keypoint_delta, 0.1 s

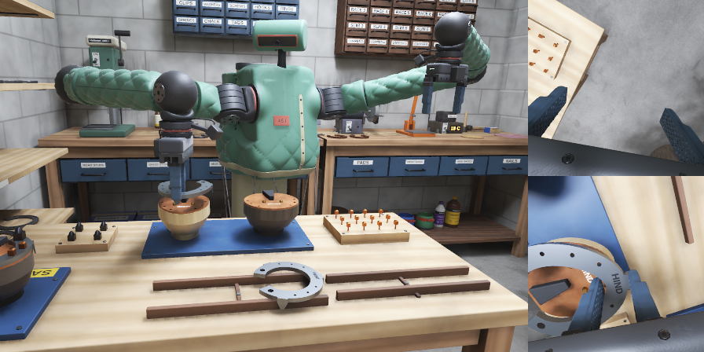R -179 230 779, 0 100 -1, 0 -1 -100, 30. L 496 57 1062, 0 100 0, 90 0 43, 110. Base. Camera 1198, 1 24 97, 100 -2 0

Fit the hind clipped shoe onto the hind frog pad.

R505505511498500473504501532 L500500500 B500500500
